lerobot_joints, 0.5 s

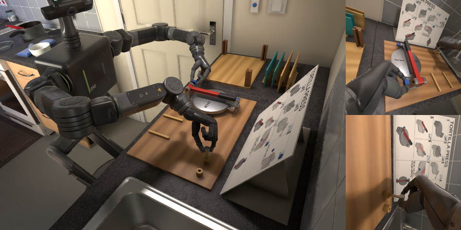R joints 107 28 -106 91 45 -77 35, 634 -185 82, 27 -65 -71, 93 38 0, 3, tips 15 35 124, 15 62 125, 6 44 70, -10 40 62, -21 40 56. L joints 68 70 -62 106 113 -51 42, 468 203 80, -26 -79 -55, -96 13 26, 5, tips 15 -33 124, 16 -61 126, 7 -44 68, -10 -42 60, -22 -40 55. Torso joints 254. Base. Camera 784 -688 657, -35 69 -63, 92 38 -9
{"right_j1.pos": 107.0, "right_j2.pos": 27.6, "right_j3.pos": -106.3, "right_j4.pos": 90.9, "right_j5.pos": 44.6, "right_j6.pos": -77.3, "right_j7.pos": 34.9, "right_grip.pos": 3, "right_thumb_x.pos": 15.3, "right_thumb_y.pos": 35.0, "right_thumb_z.pos": 123.8, "right_index_x.pos": 15.4, "right_index_y.pos": 61.6, "right_index_z.pos": 124.9, "right_middle_x.pos": 6.3, "right_middle_y.pos": 43.8, "right_middle_z.pos": 70.3, "right_ring_x.pos": -10.1, "right_ring_y.pos": 40.5, "right_ring_z.pos": 62.4, "right_little_x.pos": -21.0, "right_little_y.pos": 39.8, "right_little_z.pos": 55.7, "left_j1.pos": 68.5, "left_j2.pos": 70.2, "left_j3.pos": -61.6, "left_j4.pos": 105.6, "left_j5.pos": 113.4, "left_j6.pos": -50.9, "left_j7.pos": 41.7, "left_grip.pos": 5, "left_thumb_x.pos": 15.4, "left_thumb_y.pos": -33.1, "left_thumb_z.pos": 124.2, "left_index_x.pos": 15.7, "left_index_y.pos": -61.5, "left_index_z.pos": 126.1, "left_middle_x.pos": 6.5, "left_middle_y.pos": -44.3, "left_middle_z.pos": 67.7, "left_ring_x.pos": -10.2, "left_ring_y.pos": -41.6, "left_ring_z.pos": 60.5, "left_little_x.pos": -21.9, "left_little_y.pos": -40.4, "left_little_z.pos": 55.0, "t1.pos": 254.3, "forward.pos": 0.0, "left.pos": 0.0, "turn_left.pos": 0.0}

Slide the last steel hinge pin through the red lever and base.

{"right_j1.pos": 107.6, "right_j2.pos": 27.6, "right_j3.pos": -105.9, "right_j4.pos": 90.8, "right_j5.pos": 45.3, "right_j6.pos": -77.6, "right_j7.pos": 34.2, "right_grip.pos": 0, "right_thumb_x.pos": 17.9, "right_thumb_y.pos": 57.0, "right_thumb_z.pos": 114.7, "right_index_x.pos": 19.4, "right_index_y.pos": 38.7, "right_index_z.pos": 116.0, "right_middle_x.pos": 6.3, "right_middle_y.pos": 43.9, "right_middle_z.pos": 65.5, "right_ring_x.pos": -10.0, "right_ring_y.pos": 40.9, "right_ring_z.pos": 57.7, "right_little_x.pos": -21.2, "right_little_y.pos": 40.5, "right_little_z.pos": 52.2, "left_j1.pos": 68.4, "left_j2.pos": 70.2, "left_j3.pos": -61.6, "left_j4.pos": 105.6, "left_j5.pos": 113.4, "left_j6.pos": -50.8, "left_j7.pos": 41.7, "left_grip.pos": 0, "left_thumb_x.pos": 16.3, "left_thumb_y.pos": -37.6, "left_thumb_z.pos": 123.6, "left_index_x.pos": 16.7, "left_index_y.pos": -55.6, "left_index_z.pos": 124.9, "left_middle_x.pos": 6.4, "left_middle_y.pos": -44.3, "left_middle_z.pos": 67.0, "left_ring_x.pos": -10.3, "left_ring_y.pos": -41.6, "left_ring_z.pos": 60.4, "left_little_x.pos": -21.5, "left_little_y.pos": -40.4, "left_little_z.pos": 55.2, "t1.pos": 254.3, "forward.pos": 0.1, "left.pos": -0.1, "turn_left.pos": 0.0}
